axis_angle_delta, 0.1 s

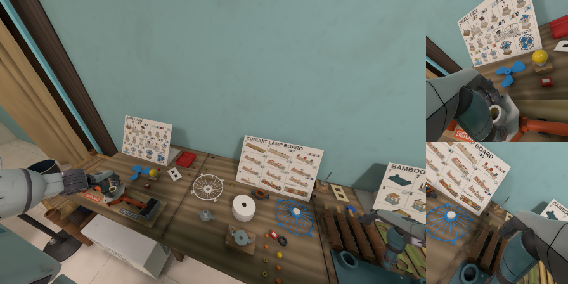R 494 -430 990, -7 0 -100, 100 0 -7, 119, tips 21 -14 152, 30 130 154, 6 130 154. L 382 695 884, 1 0 -100, -85 -53 -1, 51, tips 21 -23 153, 33 -93 154, 8 -94 154. Base. Camera 126 29 1552, 76 27 -60, 34 -94 0

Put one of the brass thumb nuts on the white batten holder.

right position: 0.0 0.0 0.0; thumb: 0.0 0.0 0.0; index: 0.0 0.0 0.0; middle: 0.0 0.0 0.0
left position: 0.0 0.0 0.5; gripper: 5.1; thumb: 0.1 0.0 0.0; index: 0.0 0.0 0.0; middle: 0.0 0.0 0.0
base: 0.0 0.0 0.0
